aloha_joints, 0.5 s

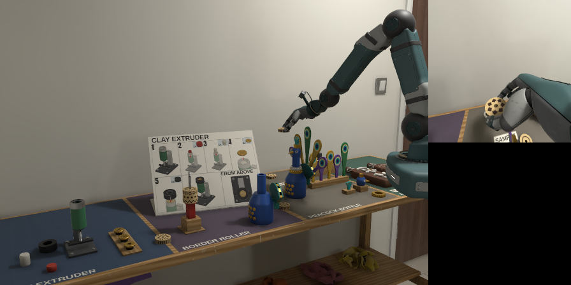R joints 37 10 131 -16 58, 512 -291 1057, 69 13 -71, 18 -98 0, 27, tips 15 18 124, 15 75 125, 6 45 63. Torso joints 634. Base. Camera 431 1407 1328, 22 -96 -19, -98 -22 -2
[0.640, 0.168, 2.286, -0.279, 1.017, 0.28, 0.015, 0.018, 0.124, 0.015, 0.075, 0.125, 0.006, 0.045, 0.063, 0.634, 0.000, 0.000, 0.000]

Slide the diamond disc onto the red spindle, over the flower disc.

[0.399, 0.114, 2.324, -0.264, 1.019, 0.12, 0.016, 0.031, 0.122, 0.016, 0.062, 0.123, 0.006, 0.045, 0.062, 0.634, 0.000, 0.000, 0.000]
